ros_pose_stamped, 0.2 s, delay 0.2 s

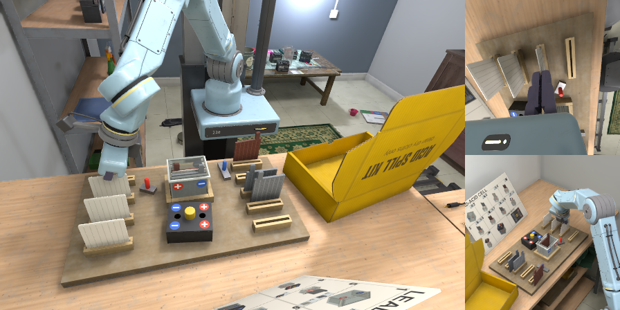R 556 -363 114, 5 -36 -93, -100 0 -5, 2. Camera 1003 -245 513, -74 24 -63, 25 97 8
pose: {position: {x: 0.5558, y: -0.3627, z: 0.1140}, orientation: {x: 0.694, y: -0.697, z: 0.145, w: 0.111}}
gripper: {position: 0.0017}

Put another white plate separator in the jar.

pose: {position: {x: 0.5545, y: -0.3590, z: 0.1580}, orientation: {x: 0.694, y: -0.697, z: 0.145, w: 0.111}}
gripper: {position: 0.0000}
